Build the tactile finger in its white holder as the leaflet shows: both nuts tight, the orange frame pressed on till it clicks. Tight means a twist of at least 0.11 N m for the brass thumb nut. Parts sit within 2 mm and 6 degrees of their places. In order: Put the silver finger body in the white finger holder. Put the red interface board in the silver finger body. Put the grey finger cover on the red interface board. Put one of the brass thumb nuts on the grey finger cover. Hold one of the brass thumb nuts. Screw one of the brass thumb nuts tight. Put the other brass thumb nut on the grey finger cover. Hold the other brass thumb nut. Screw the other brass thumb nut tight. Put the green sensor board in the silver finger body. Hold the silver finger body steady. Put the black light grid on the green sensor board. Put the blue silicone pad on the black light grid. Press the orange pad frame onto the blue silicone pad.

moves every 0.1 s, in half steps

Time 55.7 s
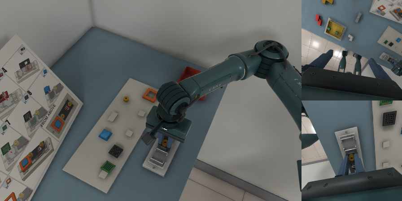C553 R516674340500600501415500552017e582622377 L469606250500600500522500598110e515564192

R498500501500614500500
R498500501500614500500
R498500501500612500500
R498500501500614500500e504494502
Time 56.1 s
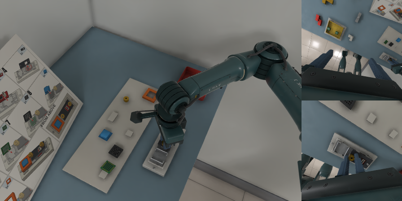C553 R516674339500600500480500598017e582623377 L469606250500600500522500598110e515564192

R498500501500614500500
R500500503501614502500
R500502500500614500500
R500502500500614500500
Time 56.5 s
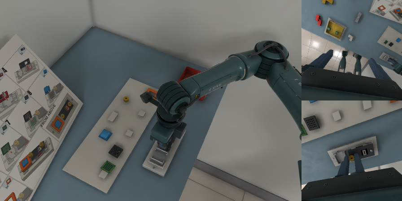C553 R516674340500600500550500586017e582622377 L469606250500600500522500598110e515564192

R500500500500614500500
R498500501500614500500
R498500501500614500500
R500500500500482500500
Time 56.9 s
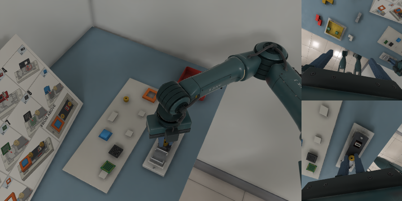C553 R516674339500600500599500512017e582623377 L469606250500600500522500598110e515564192

hold
hold
hold
hold
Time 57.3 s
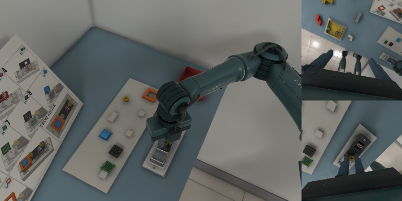C553 R516674340500600500592500539017e582623377 L469606250500600500522500598110e515564192

R500500500500514500500
R500500500500528500500
R500500500500522500500
R500500500500510500500
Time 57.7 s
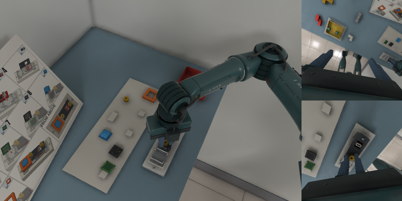C553 R516674340500600500596500528017e582623377 L469606250500600500522500598110e515564192

hold
hold
R500500500500502500510
hold
